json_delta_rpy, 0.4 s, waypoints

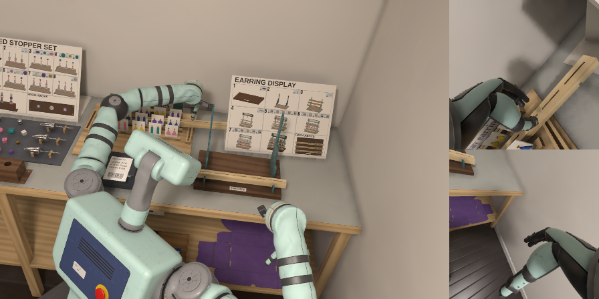R 357 -350 195, -23 13 -96, 84 -48 -26, 81, tips 13 -10 103, 18 89 104, 3 90 105. L 750 346 84, -1 4 -100, -79 -61 -1, 30, tips 12 -18 104, 17 -61 105, 4 -60 105. Base. Camera -275 -558 1089, 62 44 -65, 65 -75 11

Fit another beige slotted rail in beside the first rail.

{"right": {"position": {"x": 0.4, "y": -0.5, "z": -0.4}, "rotation": {"roll": 0.0, "pitch": -0.1, "yaw": 0.4}}, "left": {"position": {"x": -17.8, "y": 23.4, "z": -17.3}, "rotation": {"roll": 4.7, "pitch": 2.6, "yaw": 0.0}, "grip": 0.36, "thumb": {"thumb_x": 0.2, "thumb_y": -0.2, "thumb_z": 0.0}, "index": {"index_x": 0.1, "index_y": 0.8, "index_z": 0.0}, "middle": {"middle_x": 0.0, "middle_y": -0.1, "middle_z": 0.0}}, "base": {"forward": 0.0, "left": -0.1, "turn_left": 0.0}}
